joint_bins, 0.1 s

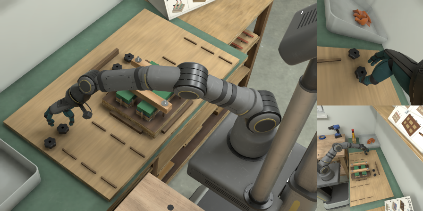R joints -43 52 -23 68 44 30 -36, 583 322 71, 0 0 -100, 79 61 0, 48, tips 13 9 105, 18 70 105, 3 70 105. Torso joints 494. Base. Camera -166 926 1326, 34 -53 -78, -80 -60 6

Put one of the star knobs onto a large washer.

129 130 130 128 129 126 127 151 128 128 128 128 128 128 128 128 128 128 128 128 128
